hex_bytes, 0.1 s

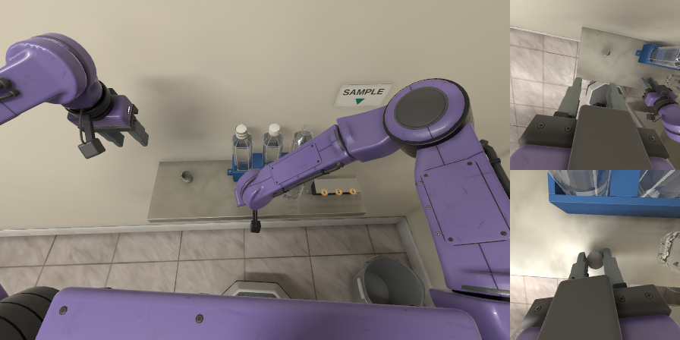R -16 674 310, -9 94 33, 97 0 26, 29. L -275 404 328, 0 98 21, 100 0 4, 44. Base. Head 3 59. Camera 705, 0 85 52, 100 0 0

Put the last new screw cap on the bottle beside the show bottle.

86782271487383575DFDD80080080080080080086E800800800800800
